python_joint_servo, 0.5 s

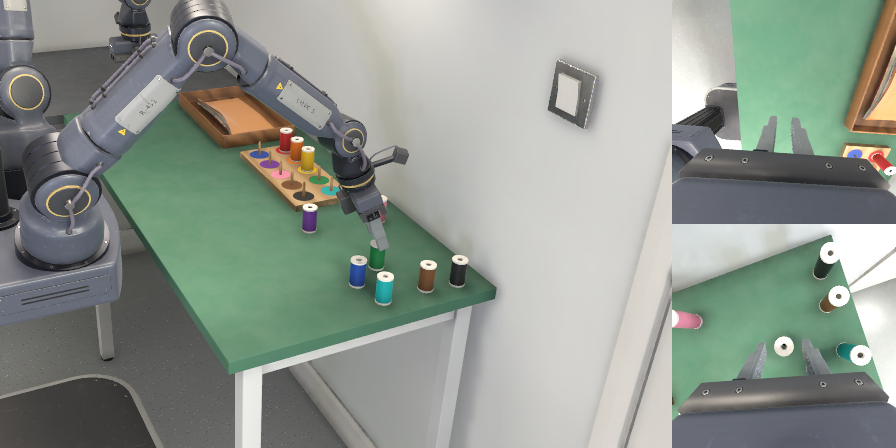R joints 3 38 -12 88 -23 30 17, 594 -335 851, 36 -8 -93, -24 -97 0, 51. L joints 13 5 -4 114 -22 58 -96, 351 348 933, 0 0 -100, 100 0 0, 20. Torso joints 457. Base. Camera -163 -1472 1617, 44 76 -48, 88 -48 6
right.servo_j([0.056, 0.665, -0.211, 1.531, -0.404, 0.523, 0.290])
right.gripper.move(0.051)
left.servo_j([0.233, 0.079, -0.066, 1.982, -0.388, 1.008, -1.673])
left.gripper.move(0.020)
torso.move(0.457)
base.move(0.000, 0.000, 0.000)

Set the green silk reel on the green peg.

right.servo_j([0.082, 0.782, -0.223, 1.493, -0.404, 0.437, 0.304])
left.servo_j([0.232, 0.078, -0.066, 1.983, -0.389, 1.008, -1.673])
